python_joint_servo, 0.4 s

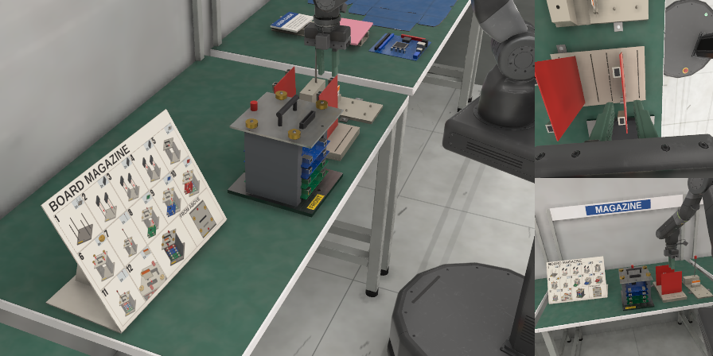R joints -37 36 90 2 58 -71, 468 228 1017, -6 -2 -100, -96 -29 6, 26. Torso joints 537. Base. Camera -606 1736 1906, 54 -63 -55, -76 -65 0
arm.servo_j([-0.638, 0.633, 1.564, 0.027, 1.004, -1.238])
arm.gripper.move(0.026)
torso.move(0.537)
base.move(0.000, 0.000, 0.000)

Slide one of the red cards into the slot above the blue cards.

arm.servo_j([-0.639, 0.652, 1.576, 0.027, 0.971, -1.238])
